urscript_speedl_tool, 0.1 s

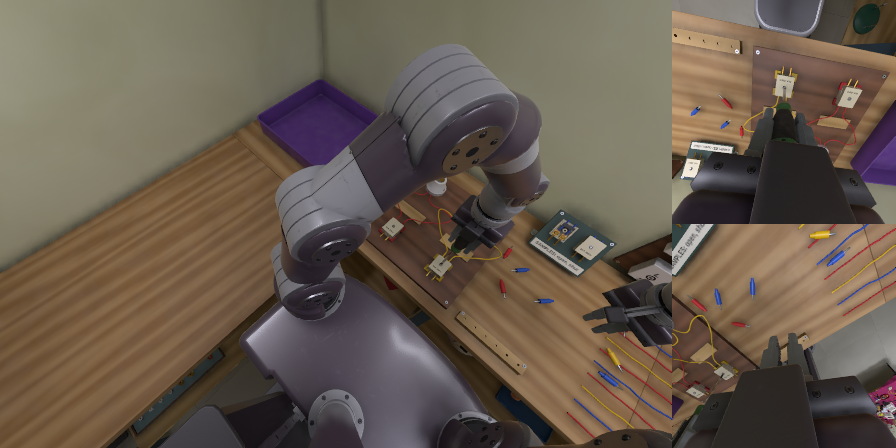R 523 578 93, 0 100 0, 31 0 -95, 14. L 290 576 269, 0 100 0, -69 0 72, 31. Base. Camera 749, 0 88 48, 100 0 0

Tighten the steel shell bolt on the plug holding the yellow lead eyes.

speedl(in_tool([0.000, 0.000, 0.000, 0.00, 0.00, 0.00]), a=5) # right
rq_move(217) # right
speedl(in_tool([0.006, 0.011, -0.005, -0.01, 0.00, -2.10]), a=5) # left
rq_move(199) # left
set_base([0.000, 0.000, 0.00])
